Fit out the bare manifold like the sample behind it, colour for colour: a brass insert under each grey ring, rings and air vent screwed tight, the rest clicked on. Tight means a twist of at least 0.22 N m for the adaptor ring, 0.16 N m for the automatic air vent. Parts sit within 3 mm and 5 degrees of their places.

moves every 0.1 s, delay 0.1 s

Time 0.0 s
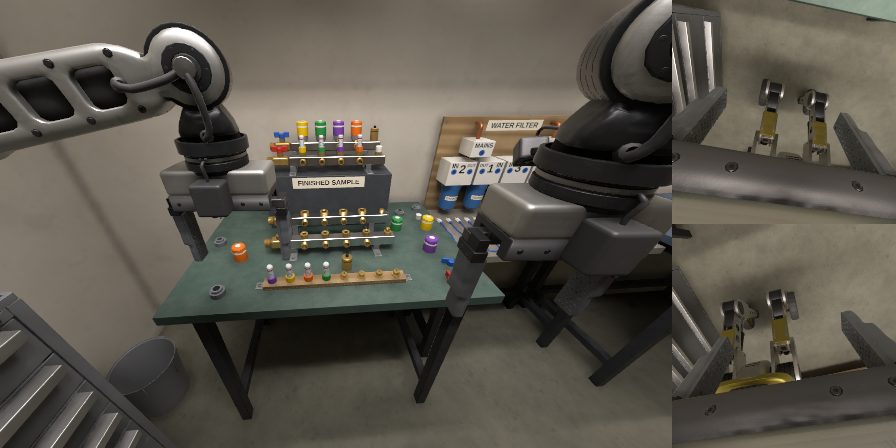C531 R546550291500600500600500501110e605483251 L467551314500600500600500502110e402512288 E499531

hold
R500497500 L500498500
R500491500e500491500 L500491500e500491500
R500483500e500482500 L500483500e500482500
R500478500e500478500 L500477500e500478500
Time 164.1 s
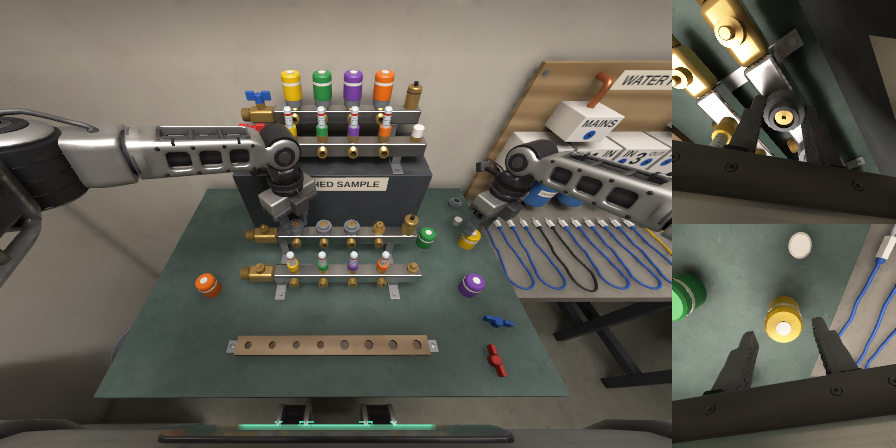C550 R593617344500600500591500542056e614546277 L476607338500600500578500562037e415537303 E500550

L500500500500559500500e501496501
L500500500499559500500
L500500500499560500500
L500500500500560500500e501496501
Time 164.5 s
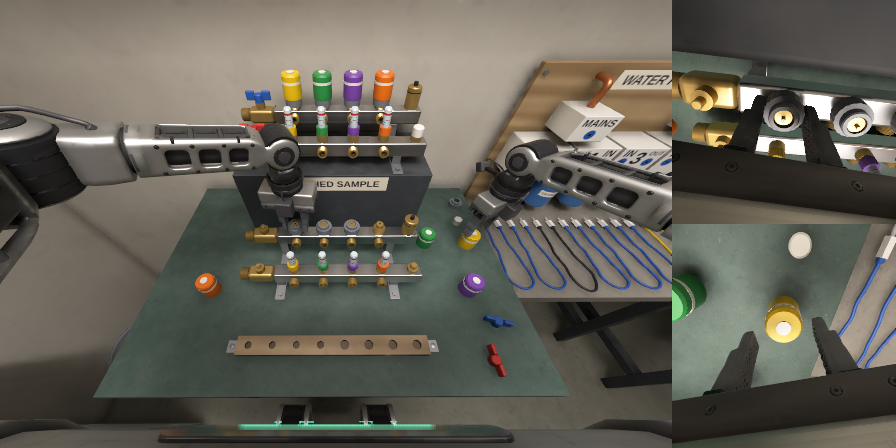C550 R593617344500600500591500542056e614546277 L476607338500600500598500478037e415536303 E500550

L500500500500559500500
L500500500500559500500
L500500500500560500500
L500500500500560501500e502496501
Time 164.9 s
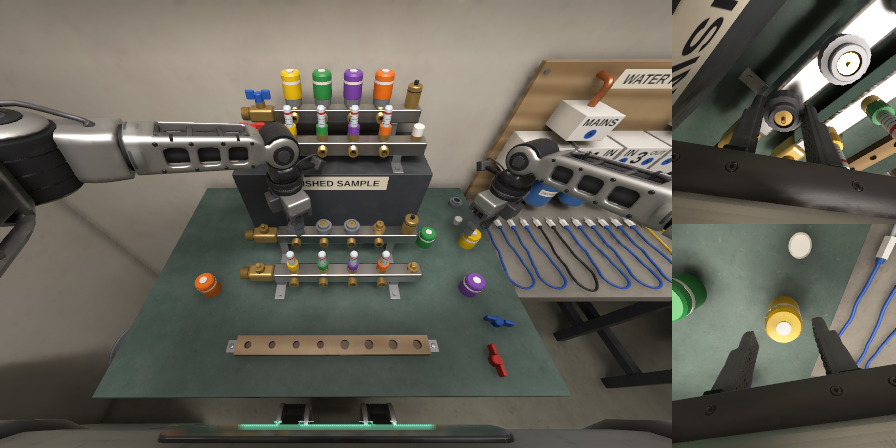C550 R593617344500600500591500542056e615546277 L476607338500600500544500410037e415535303 E500550

L500500500500559501500
L500500500500559500500
L500500501500560500500
L500500501500556500500e500497500
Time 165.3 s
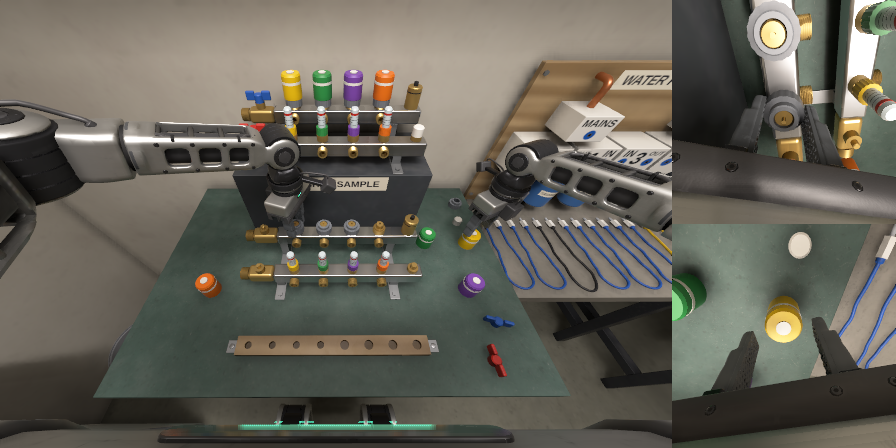C550 R593617344500600500591500542056e615546277 L476608338500600500457500410037e415534303 E500550

L500500501500534500500
L500500501500512500500
hold
hold
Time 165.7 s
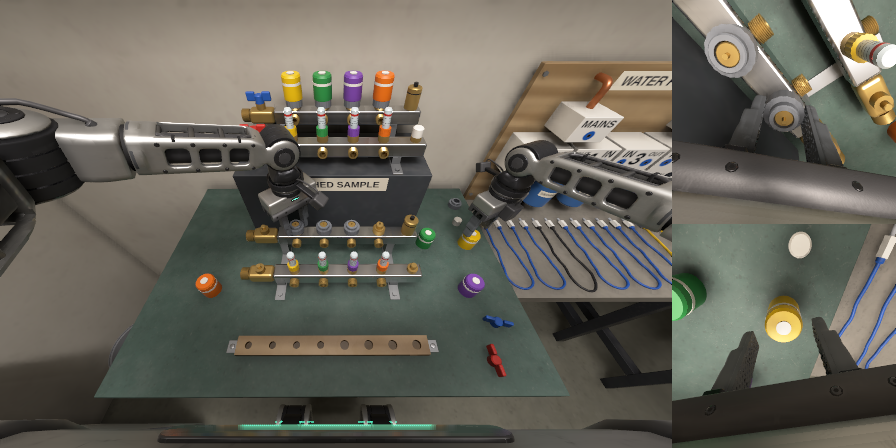C550 R593618344500600500591500542056e614546277 L476608338500600500423500436037e415534303 E500550

L500500501500499500510
hold
hold
hold
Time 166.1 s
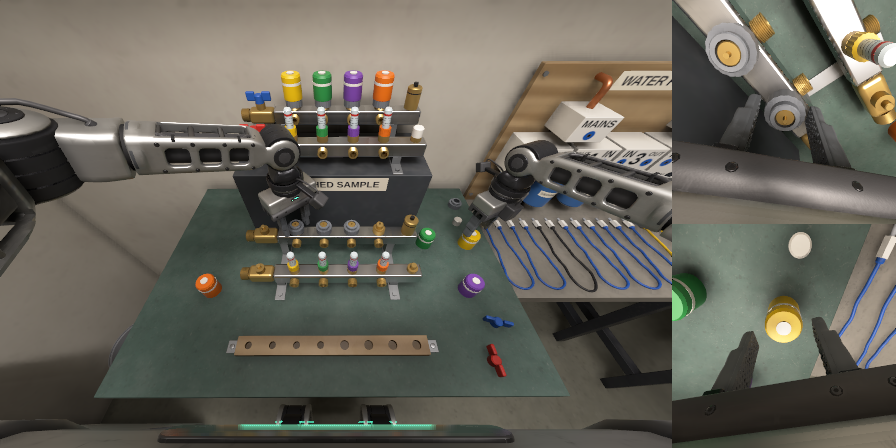C550 R593618344500600500591500542056e614546277 L476608338500600500424500435047e415534303 E500550

L500500499500496500500
L500500499500475500500
L500500500500453500500
L500500500500443500500e500500500
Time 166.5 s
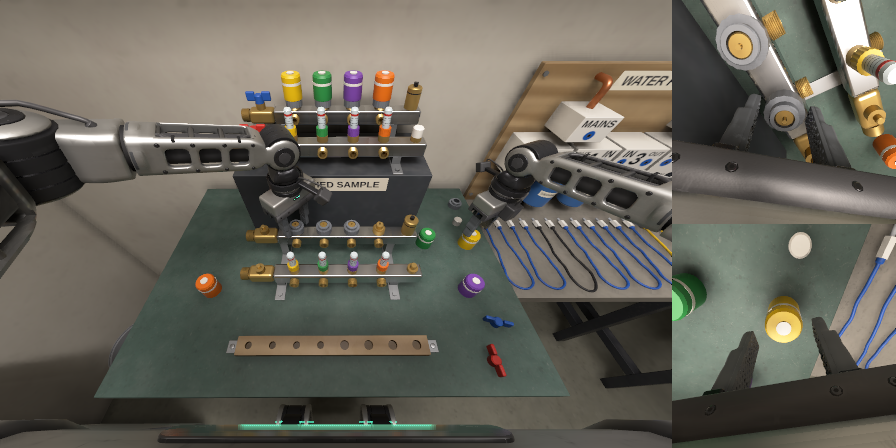C550 R593618344500600500591500542056e614546277 L476608338500600500443500418047e415535303 E500550

L500499500500441500500
L500499500500441500500
L500500500500441500500e500501500
L500500500500440500500
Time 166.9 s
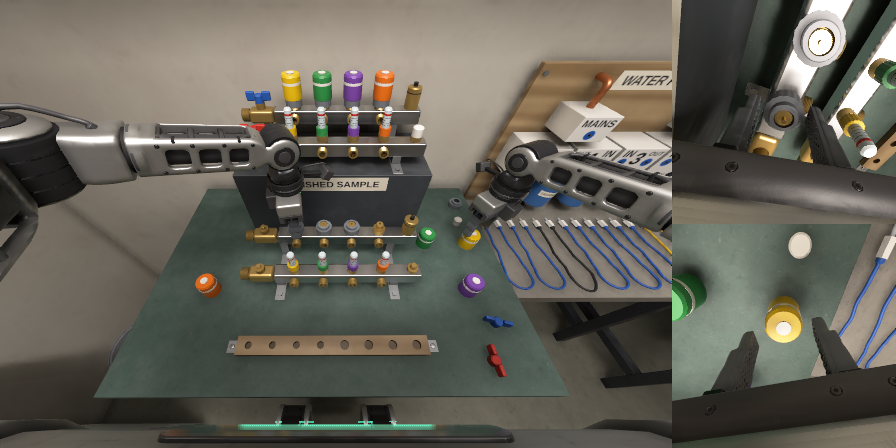C550 R593618344500600500591500542056e614546277 L476608338500600500527500404047e415535303 E500550

L500500500500440500500
L500500500500441500500e500499500
L500500500500441500500
L500500500500441500500
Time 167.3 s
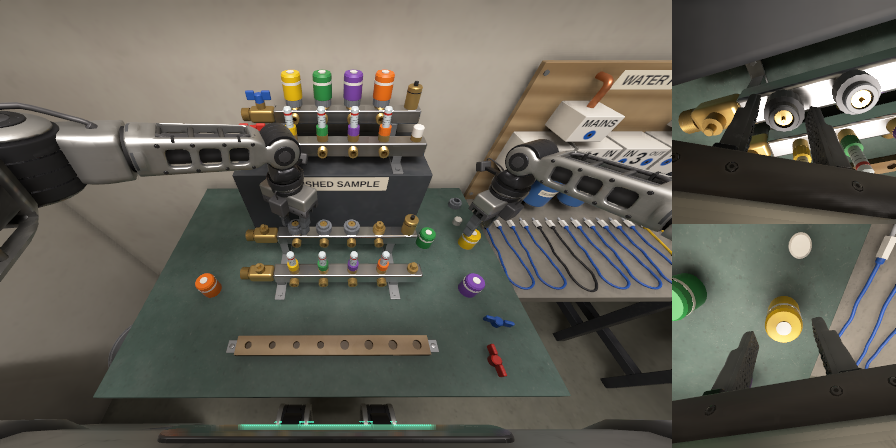C550 R593617344500600500591500542056e615546277 L476607338500600500592500461047e415535303 E500550

L500500500500440500500
L500501500500440500500e500500500
L500500500500441500500
L500499500501441500500
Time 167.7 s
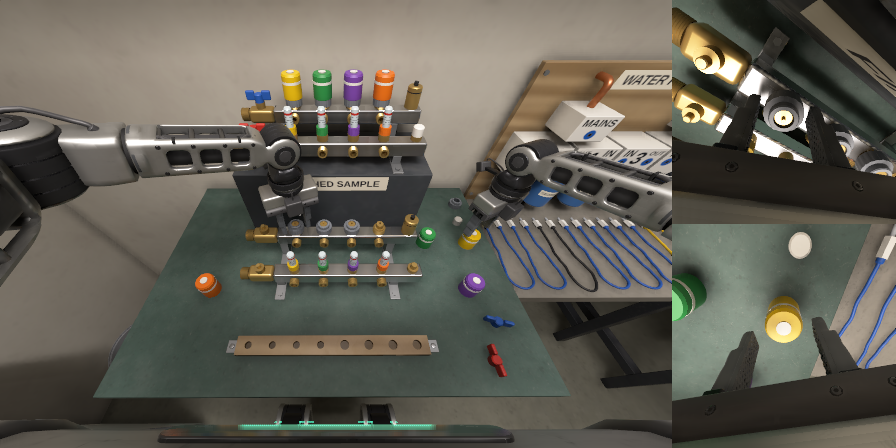C550 R593617344500600500591500542056e615546277 L476607338500600500588501548047e415536303 E500550

L500500500501441500500
L500501500500441500500e499502499
L500501500500445500460
L500500500500465500460
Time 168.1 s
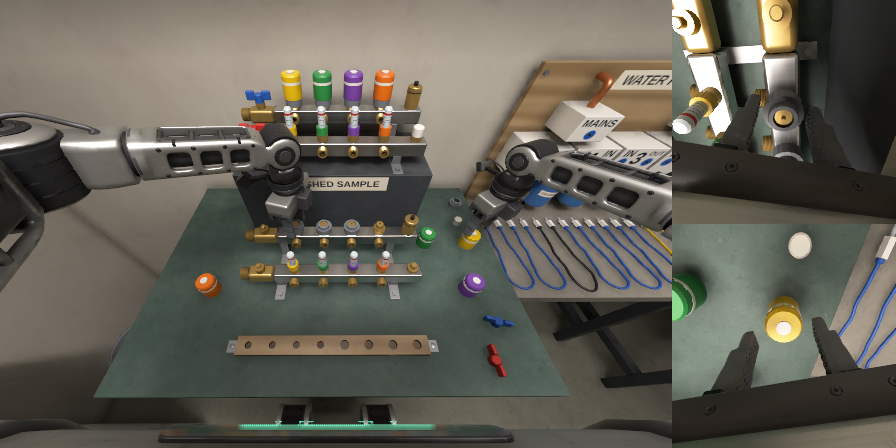C550 R593617344500600500591500542056e615546277 L476608338499600500518500598047e415538303 E500550

L500500500500487500460
L500500501500498500490
L500500500500505500490
L500500500500525500490
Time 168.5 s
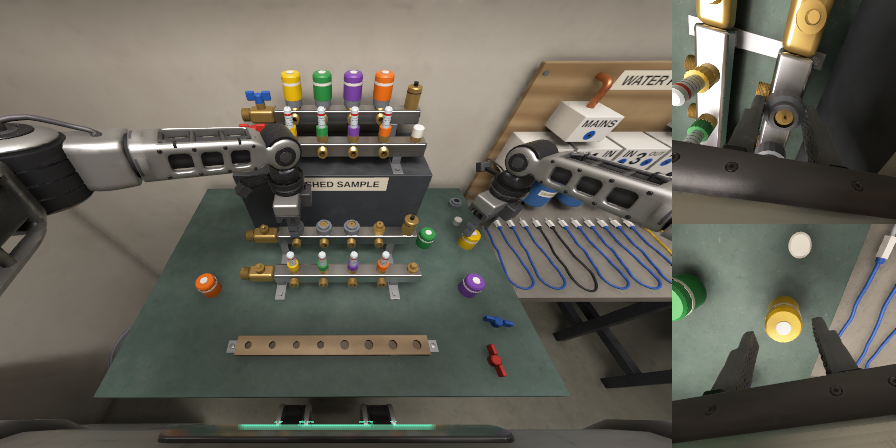C550 R593617344500600500591500542056e614546277 L476608338499600500498500600038e415538303 E500550

L500500500500547500500e499496500
L500500501500558499500
L500500501500559500500
L500500501500559500500e501495501
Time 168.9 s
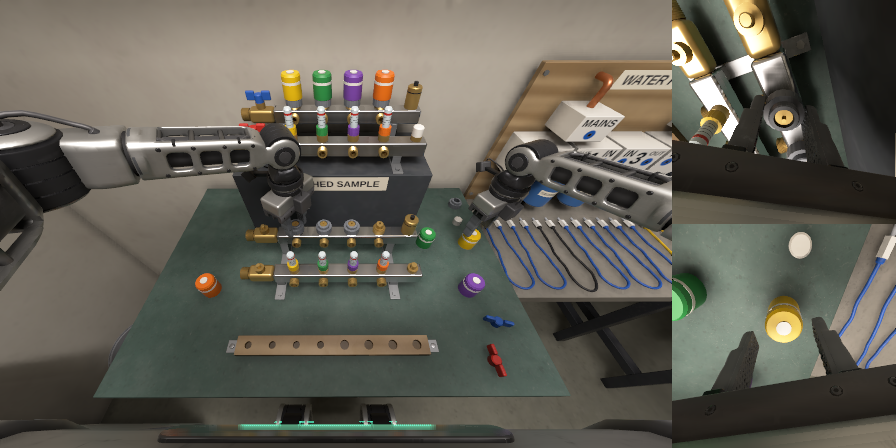C550 R593617344500600500591500543056e614546277 L476608338500600500563500578038e415537303 E500550

L500500501500560500500
L500500501500560500500
L500500501500559500500
L500500501500559500500e501495501
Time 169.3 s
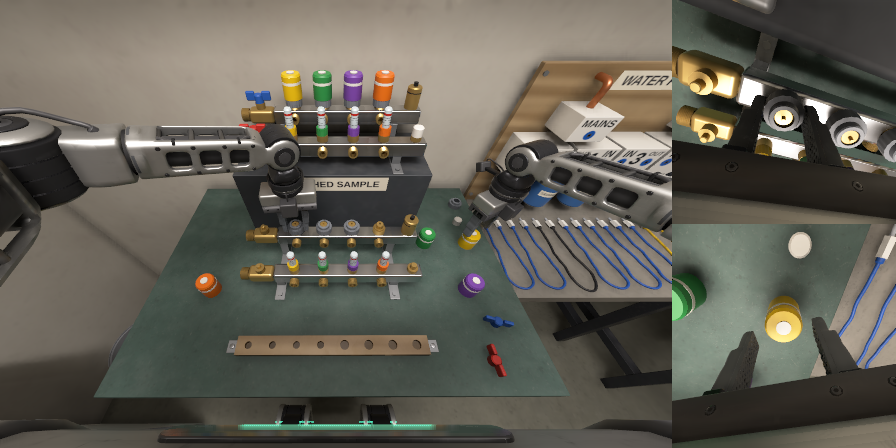C550 R593617344500600500591500542056e615546277 L476608338500600500600500500038e415536303 E500550

L500500501500560500500
L500500501500560500500
L500500501500559500500
L500500501500559500500e500497500
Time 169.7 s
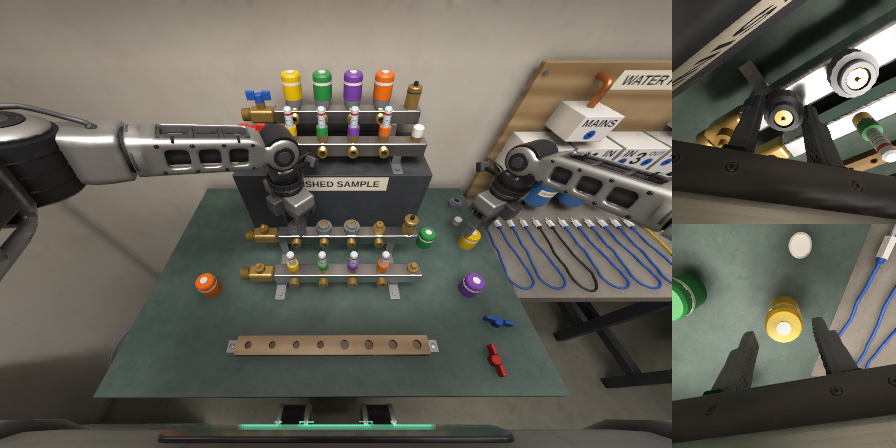C550 R593617344500600500591500542056e615546277 L476608338500600500562500422038e415535303 E500550

L500500501500559500500
L500500501500560500500
L500500501500560501500e502499501
L500500500500559501500
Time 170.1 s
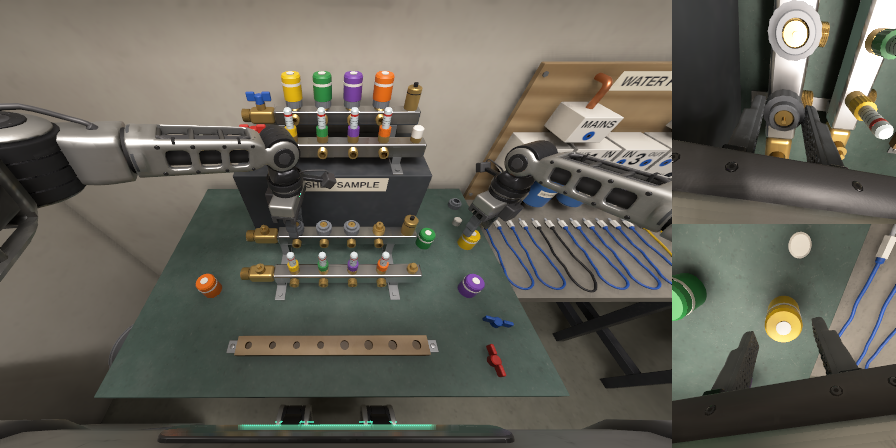C550 R593618344500600500591500542056e614546277 L476608338500600500478500403038e415535303 E500550

L500500500500555500500
L500500500500535500500e501496501
hold
L500500500500502500500
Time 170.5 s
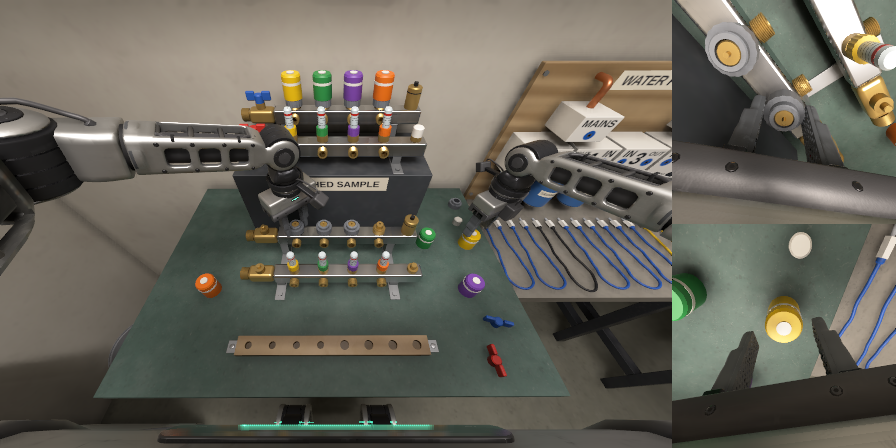C550 R593617344500600500590500543056e614546277 L476608338500600500424500435038e415534303 E500550

hold
hold
L500500500500500500510
L500500500500500500509
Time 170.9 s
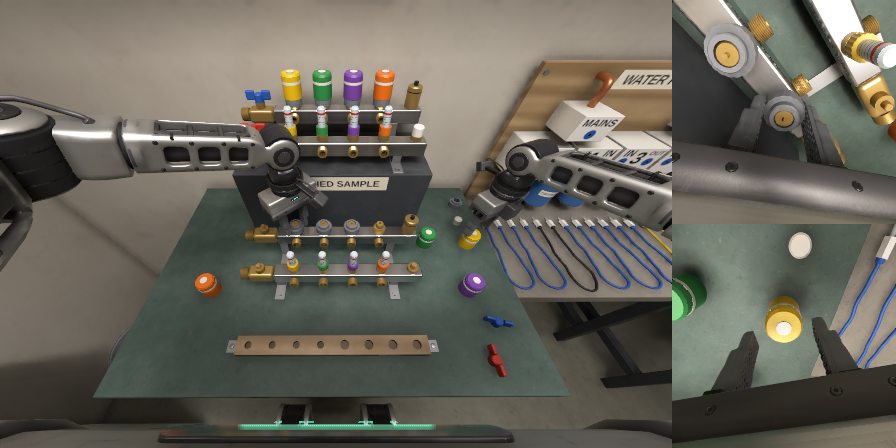C550 R593617344500600500591500542056e615546277 L476608338500600500424500436038e415533303 E500550

hold
hold
L500500500500496500500
L500500500500477500500
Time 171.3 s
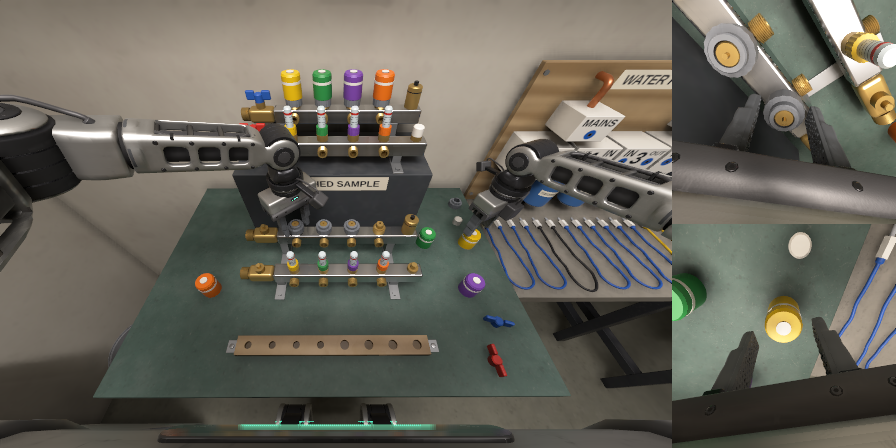C550 R593617344500600500591500542056e615546277 L476608338500600500424500435047e415533303 E500550

L500500500500457500500
L500500500500448500500
L500500500500446500500e502500501
L500500500500446500500
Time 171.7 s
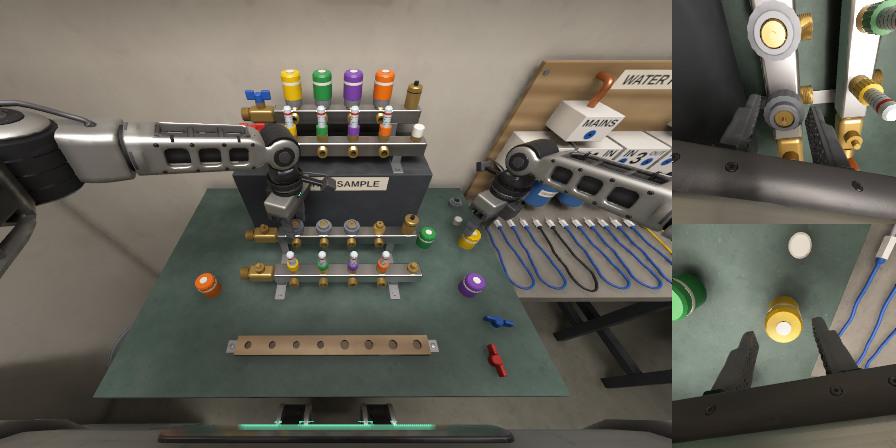C550 R593617344500600500591500542056e615546277 L476608338500600500477500403047e415535303 E500550

L500500500500446500500
L500500500500446500500
L500500500500446500500e500499500
L500500500500446500500
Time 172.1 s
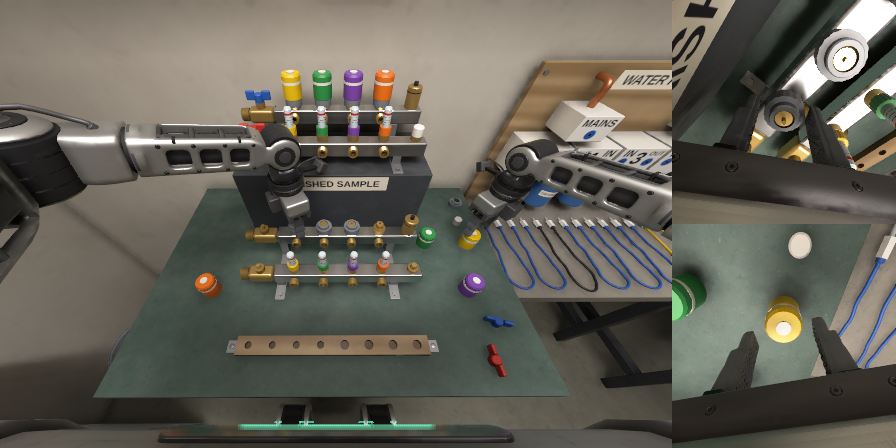C550 R593617344500600500591500542056e615546277 L476608338500600500555500417047e415535303 E500550

L500500500500446500500
L500500500500446500500
L500500500501446500500e500500500
L500500500501446500500
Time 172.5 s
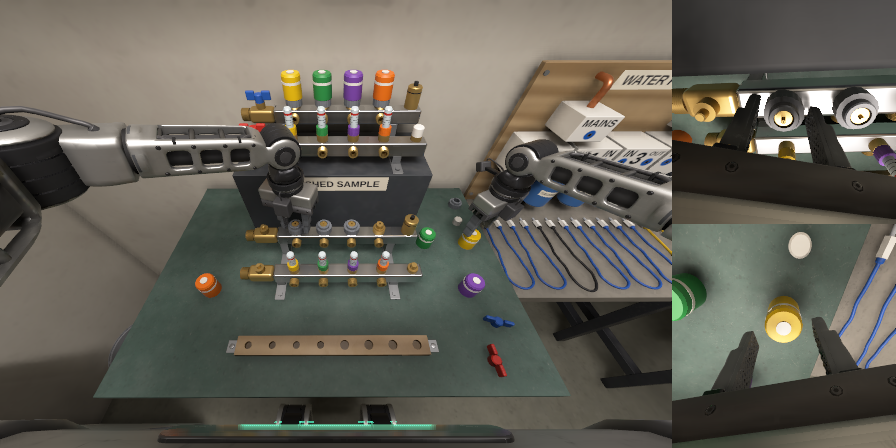C550 R593617344500600500591500542056e615546277 L476608338499600500599501483047e415536303 E500550

L500500500500446499500
L500500500500445499500e500502500
L500500500500445500500
L501500500500446500500
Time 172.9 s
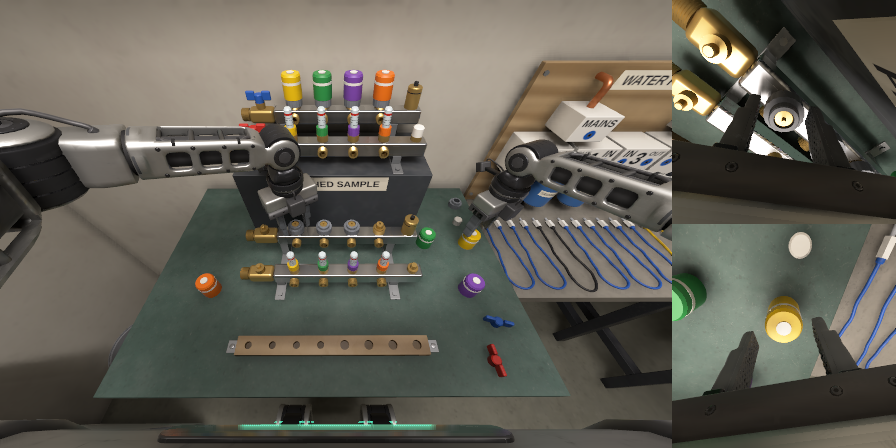C550 R593617344500600500591500542056e615546277 L476608338500600500579500561047e415537303 E500550

L500500500500450500460e500501500
L499500500500469500460
L500500500501489500462
hold
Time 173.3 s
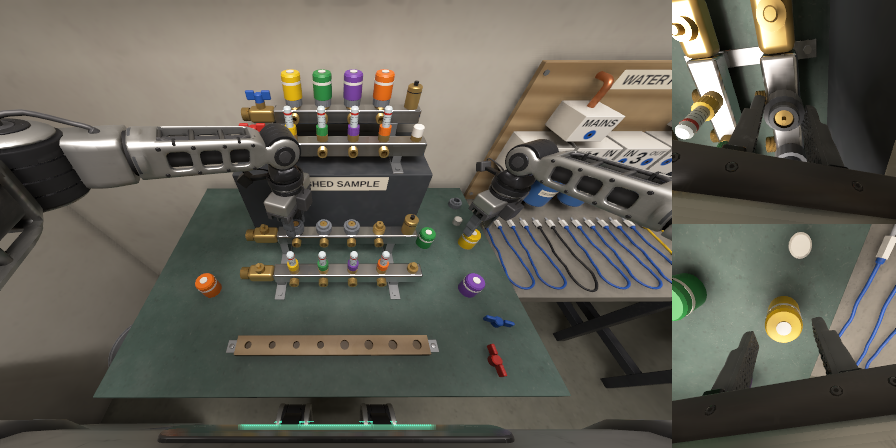C550 R593617344500600500591500542056e615546277 L476608338500600500533500595038e415537303 E500550

L500500500500504500500
L500500501500523500500
L500500501500543500500
L500500500500552500500e500498500
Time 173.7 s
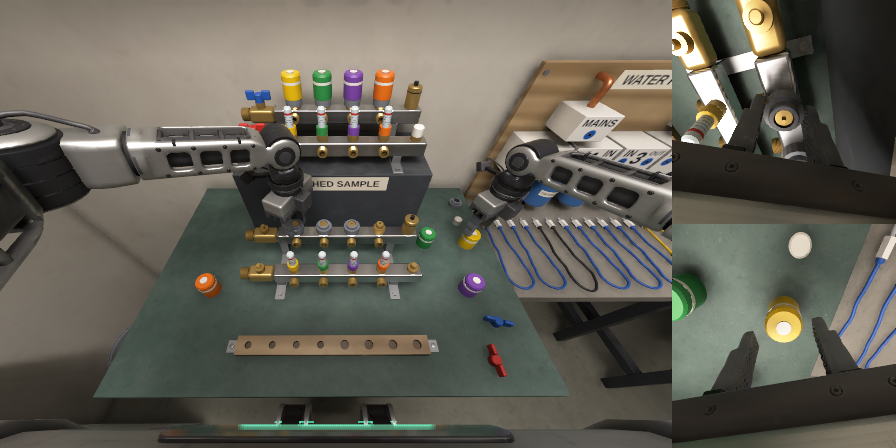C550 R593617344500600500591500542056e615546277 L476608338500600500553500585038e415537303 E500550

L500500500500553500500
L500500500500554500500e501496501
L500500500500554500500
L500500500500554500500
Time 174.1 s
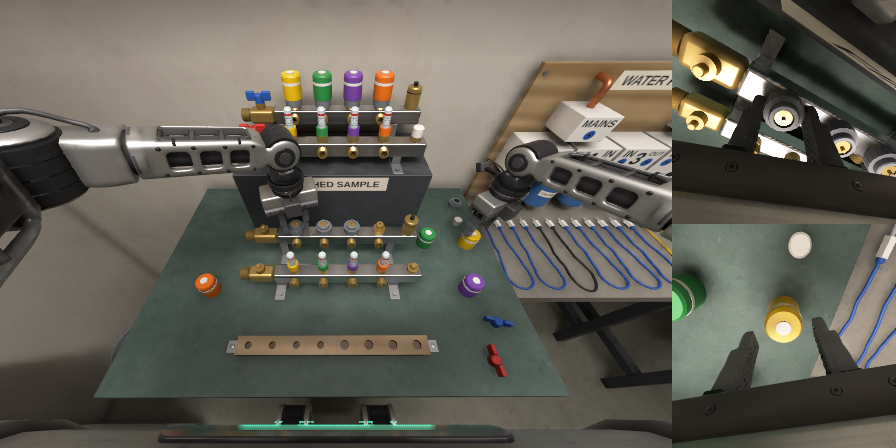C550 R593617344500600500591500542056e614546277 L476608338500600500598500520038e415536303 E500550

L500500500500554500500
L500500500500553500500e501495501
L500500500499553500500
L500500500499554500500
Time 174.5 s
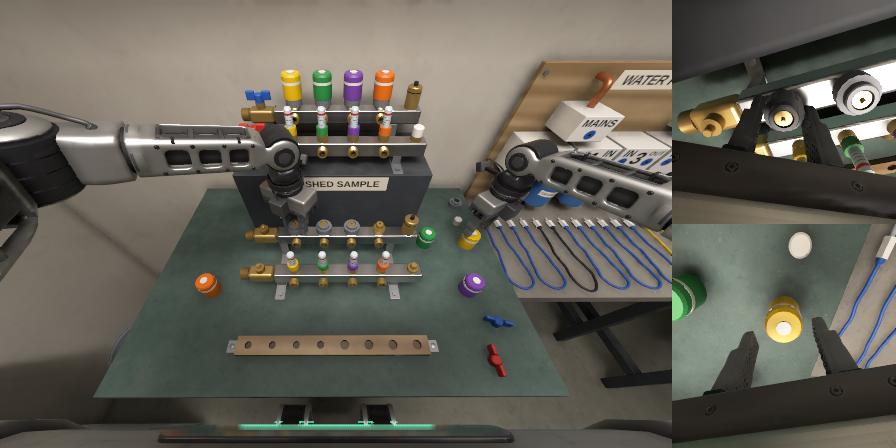C550 R593617344500600500591500542056e615546277 L476608338500600500582500443038e415535303 E500550

L500500500500554500500
L500500500500554500500e500498500
L500500500500554500500
L500500500500554500500
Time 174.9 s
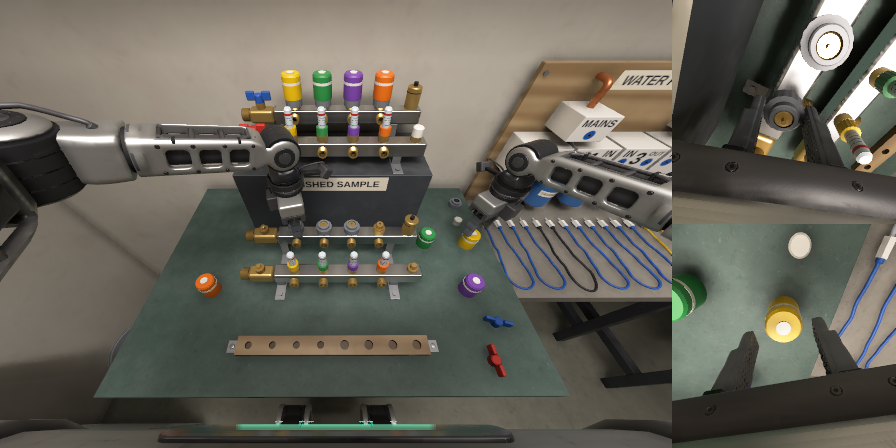C550 R593617344500600500591500542056e614546277 L476608338500600500515500401038e415535303 E500550

L500500500500550500500e501496501
L500500501500532500500
L501500500500512500500
hold
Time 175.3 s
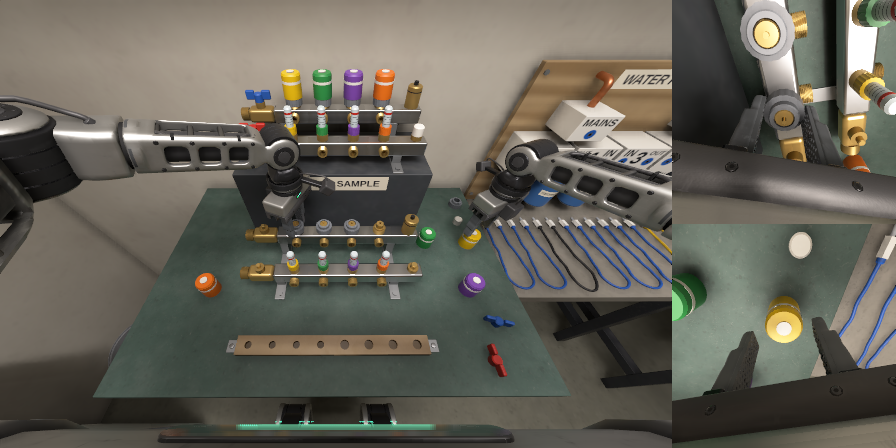C550 R593617344500600500591500543056e615546277 L476608338500600500460500408037e415534303 E500550

hold
R501508499499500501500 L500500500500501500500
R501516499 L500499500500500500500
R500519499
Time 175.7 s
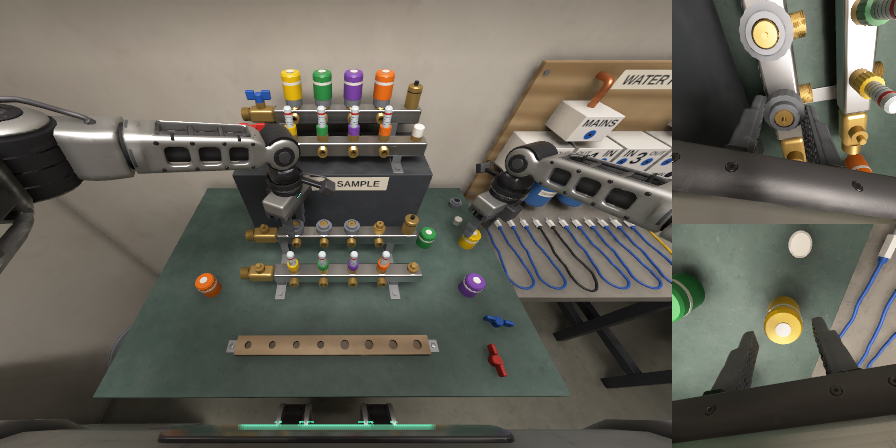C550 R593619344499600499591501542056e614547277 L476608338500600500460500408037e415534303 E500550

R500518500
R500515500
R500512500
R499508500
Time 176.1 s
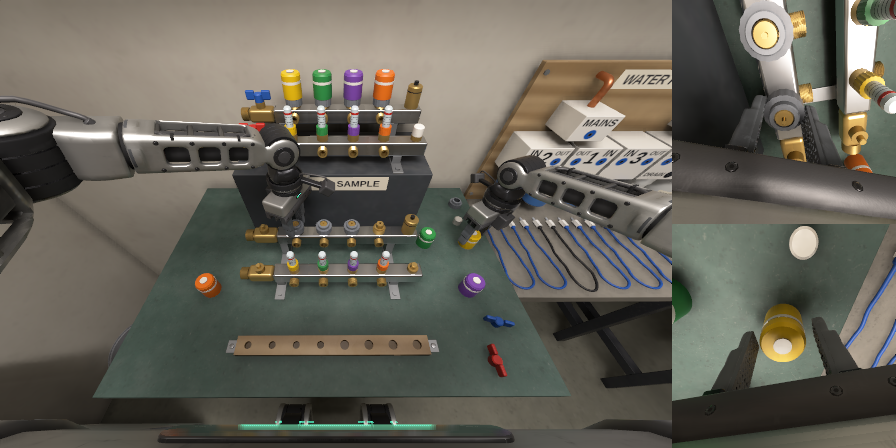C550 R593626344499600499591501542056e613550278 L476608338500600500460500408037e415534303 E500550

R500504500500500500460 L501499500500499500511
R501500500500500500460
R500500500500500500460 L500500500
R500499500500500500490
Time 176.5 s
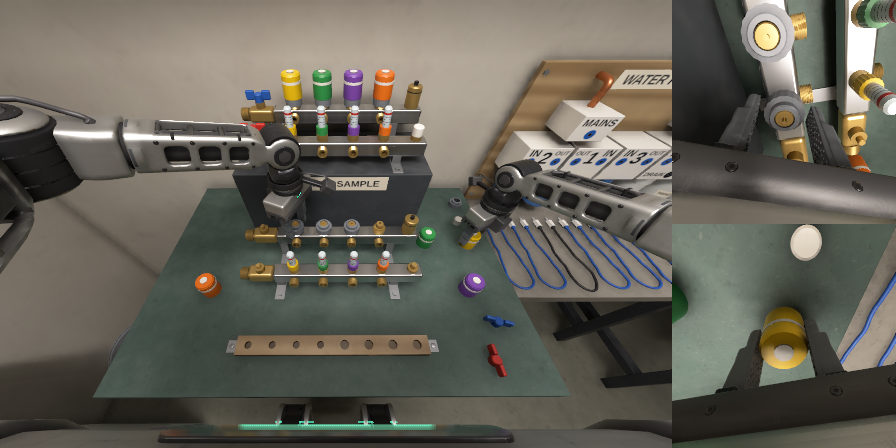C550 R593628344499600499591501542041e612551278 L476607338500600500461500408048e415533303 E500550

R499497500500500500490 L499499500
R497487500500500500490 L499489500
R493474500 L497478498500496500500
R481460499 L486477491500485500500
R468453498e501483505 L471483483500473500500
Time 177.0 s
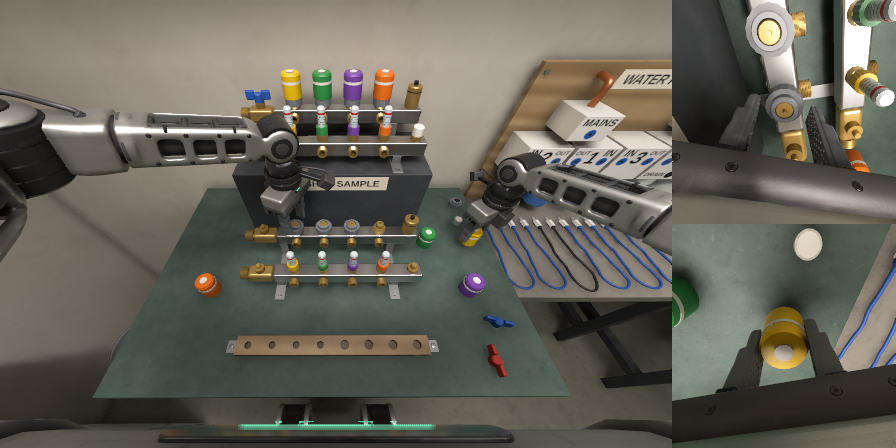C550 R591623344499600499591501543041e613549277 L475603338500600500463500407048e414531303 E500550

R457453498e496484511 L456489476500465500500
R450456498 L445493470500462500500
R446461498 L441496467500462500500
R444464498500500500500 L441498466499463500500
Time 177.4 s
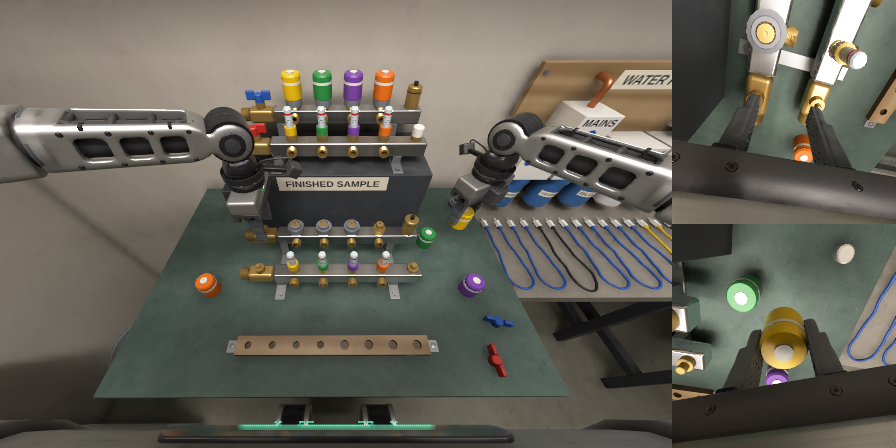C550 R574603343500600499591501543041e612543282 L457597328500600501510501401048e396528292 E500550

R441468497 L441501466499463500500
R440470497e471491527 L442502466499464500500e463500441
R439473497e467490527 L443503467499465500500e470500439
R438477497e461491527 L447502470500466500503
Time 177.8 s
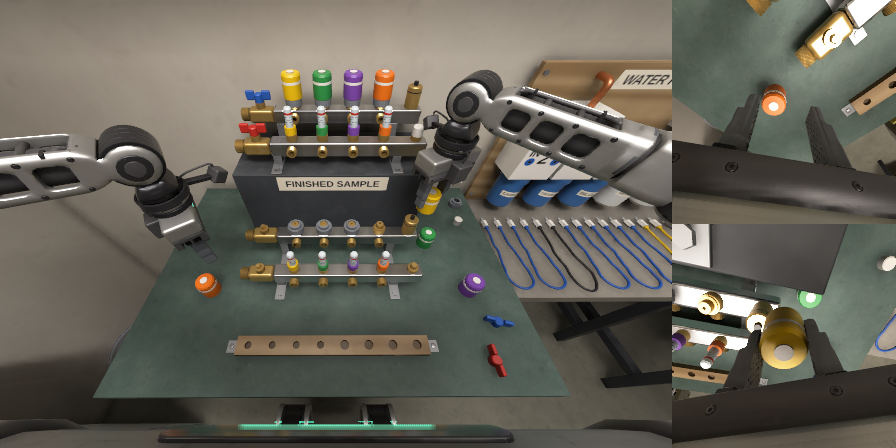C550 R549588342500600499591500542041e601540293 L432597313500600500562500421048e377529267 E500550

R436481497e455493526 L458502476500471501500
R435485497e452492523 L471501484499478501500
R434490497 L485501492499488500500
R434495497
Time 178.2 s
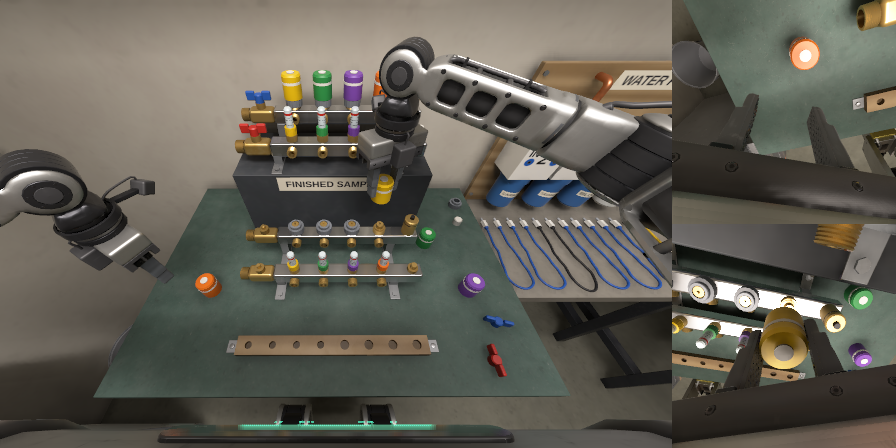C550 R520579340500600499591500542041e582536304 L413598303500600500589500455051e371530246 E500550

R435503497
R437513497
R443525497 L500500500
R451533497
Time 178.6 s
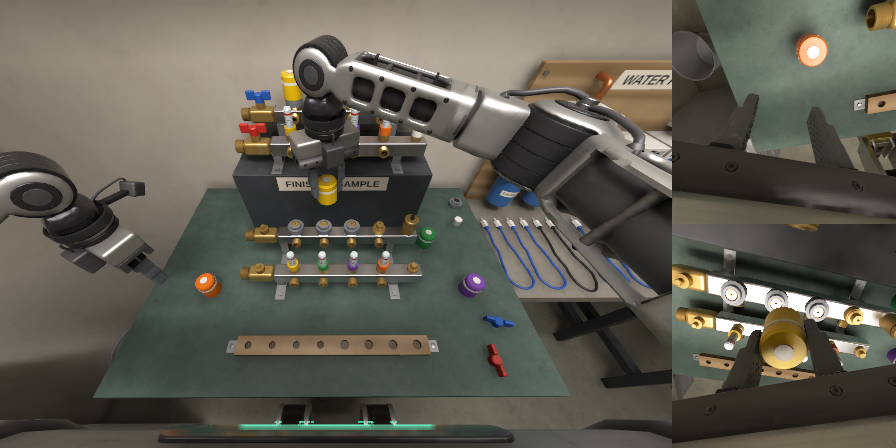C550 R492580339500600499591500542041e556536309 L412598302500600500591500458051e370530244 E500550

R467533498
R482527499
R493516501
R498505501
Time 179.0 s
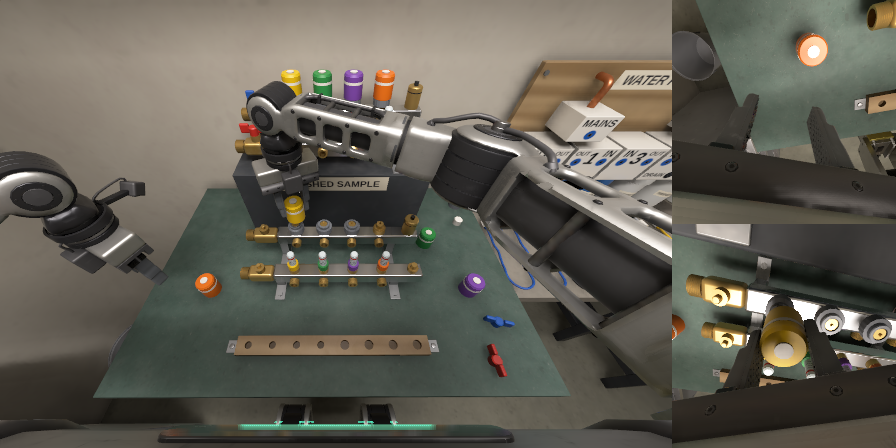C550 R476594338500600499591500542040e541541307 L412598302500600500591500458051e370530244 E500550

hold
hold
R500504499e502498500
R500509499
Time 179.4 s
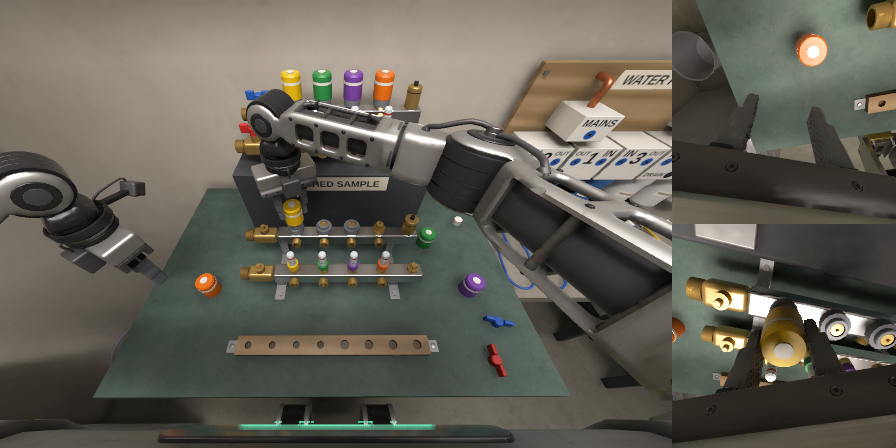C550 R476595338500600499591501542040e541542307 L412598302500600500591500458051e370530244 E500550

R500512499501500500500
R500514499
R500515500
R500516501
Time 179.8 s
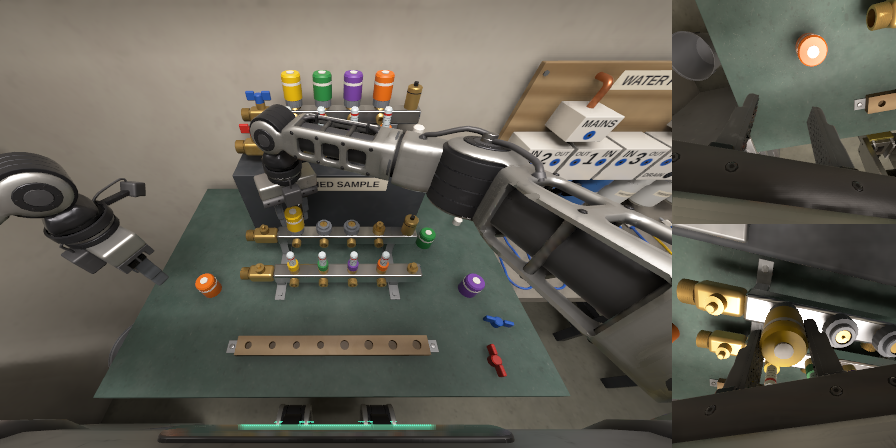C550 R476600338500600500591500542040e541544307 L412598302500600500591500458051e370530244 E500550

R500518501
hold
R501512500
R501506500
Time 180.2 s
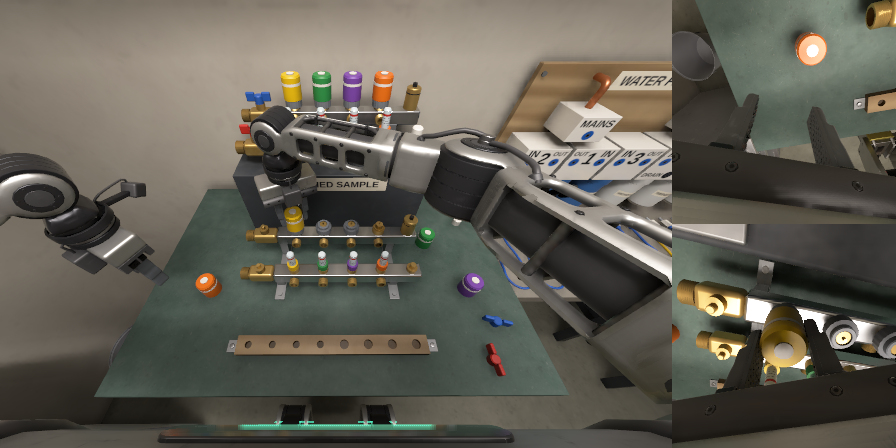C550 R475600338499600501591500542040e540544307 L412598302500600500591500458051e370530245 E500550

R501502500
R500499500
hold
hold
hold
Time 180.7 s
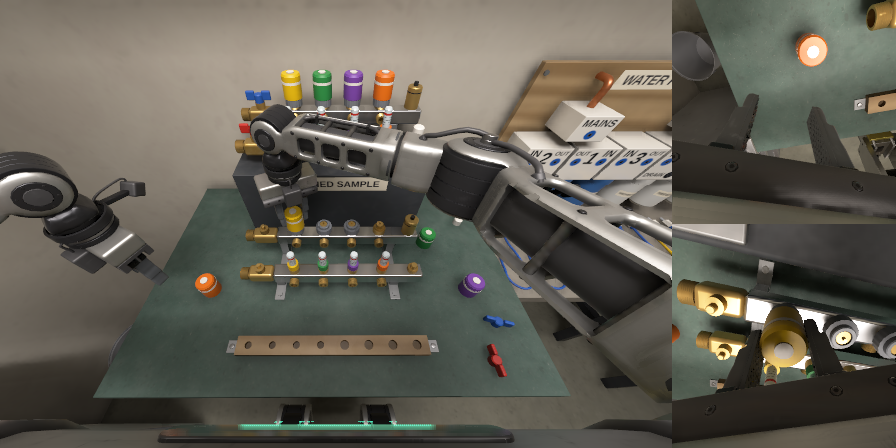C550 R476600338499600500591500542040e541544306 L412598302500600500591500458051e370530244 E500550

R500500500500500499511
hold
hold
hold
R501498500
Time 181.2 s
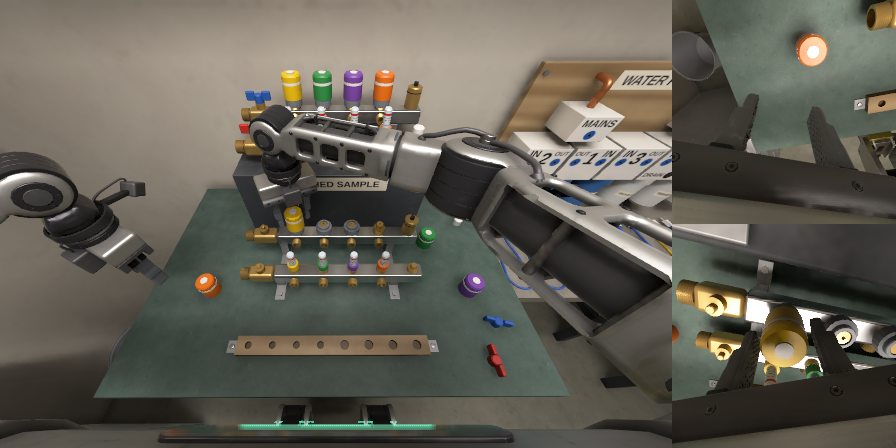C550 R476600338500600501591500543051e541544306 L412598302500600500591500458051e370530244 E500550

R501487500
R501476500
R508474500
R519477501
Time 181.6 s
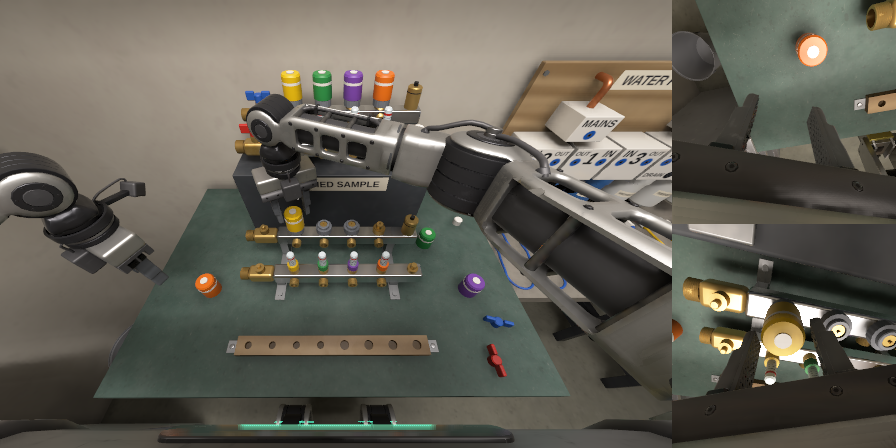C550 R476595338500600500591500542051e541541307 L412598302500600500591500458051e370530244 E500550

R537482502e538493505
R552487503e552495503
R562492504e558497499
R565495503499500500503
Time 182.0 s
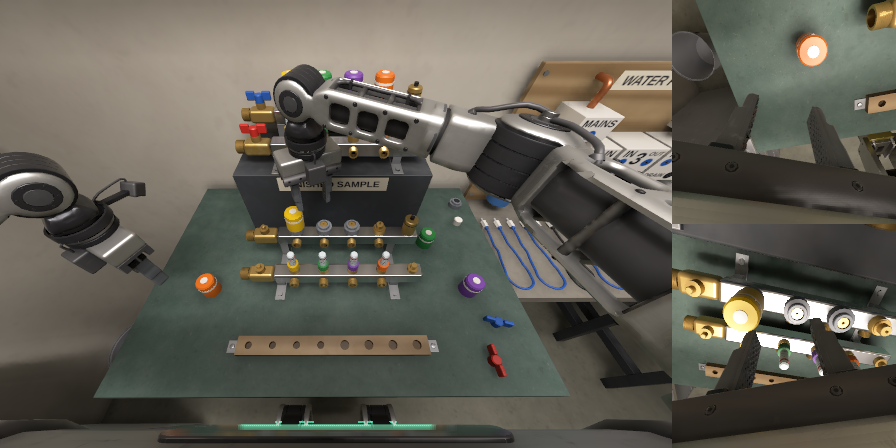C550 R491586339500600501591500542051e556538309 L412598302500600500591500458051e370530244 E500550

R566498503
R566502504
R566506504
R565509504
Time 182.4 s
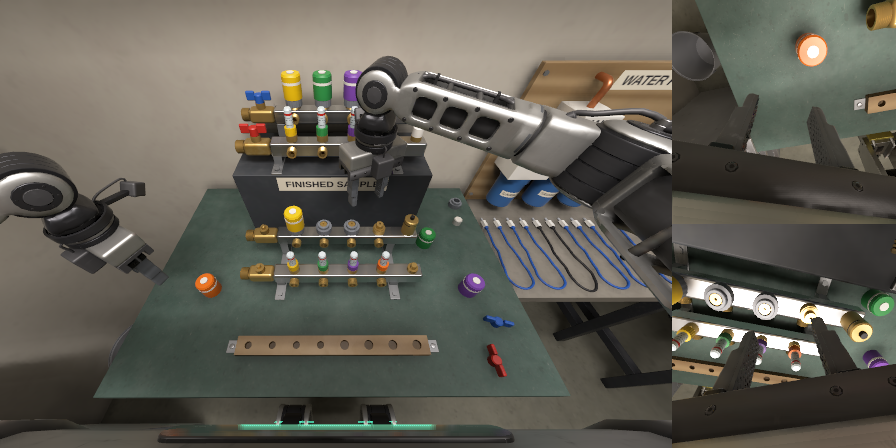C550 R520585340500600500591500542054e582539304 L412598302500600500591500458051e370530244 E500550

R564513504e543500475
R563518504
R559527505
R551536505500500500503
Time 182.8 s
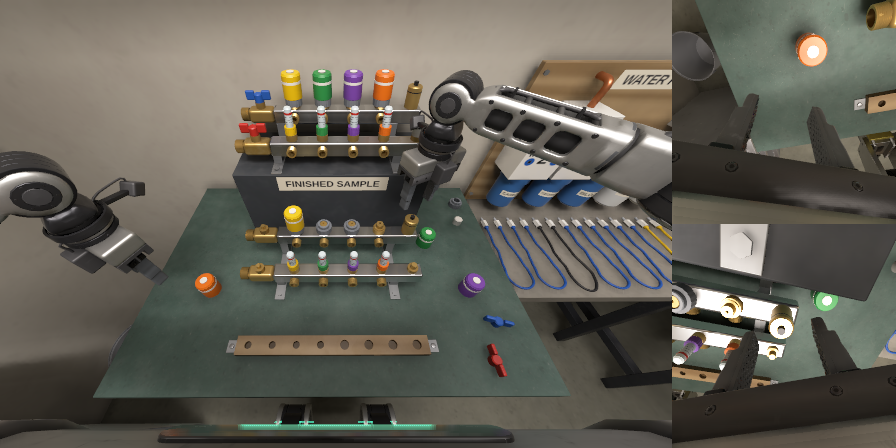C550 R548591342500600500591500543054e601540293 L412598302500600500591500458051e370530244 E500550

R535544504
R518548504
R503542503
R495530502
